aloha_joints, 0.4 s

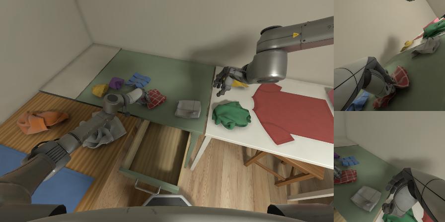R joints 106 73 -118 119 -126 37 -80, 572 -221 1039, 2 26 -97, 100 -9 0, 34, tips 14 25 134, 25 76 135, 7 76 135, -11 76 132. L joints 28 31 -40 63 -62 23 97, 707 119 806, 34 -37 -87, -59 64 -50, 0, tips 17 -41 135, 26 -54 136, 5 -54 137, -12 -51 132. Torso joints 790. Base. Head 0 53. Camera 130 -1 1480, 59 0 -80, 0 -100 0
[0.494, 0.534, -0.697, 1.096, -1.084, 0.400, 1.696, 0.00, 0.017, -0.041, 0.135, 0.026, -0.054, 0.136, 0.005, -0.054, 0.137, -0.012, -0.051, 0.132, 1.846, 1.278, -2.052, 2.081, -2.204, 0.642, -1.397, 0.33, 0.014, 0.025, 0.134, 0.025, 0.076, 0.135, 0.007, 0.076, 0.135, -0.011, 0.076, 0.132, 0.790, 0.000, 0.000, 0.000, 0.000, 0.930]

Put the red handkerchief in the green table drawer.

[0.489, 0.537, -0.695, 1.100, -1.082, 0.402, 1.694, 0.00, 0.023, -0.083, 0.113, 0.019, -0.031, 0.124, 0.005, -0.039, 0.128, -0.012, -0.052, 0.131, 1.846, 1.277, -2.052, 2.081, -2.204, 0.642, -1.397, 0.33, 0.014, 0.026, 0.134, 0.025, 0.076, 0.135, 0.007, 0.077, 0.136, -0.011, 0.076, 0.132, 0.790, 0.000, 0.000, 0.000, 0.001, 0.931]
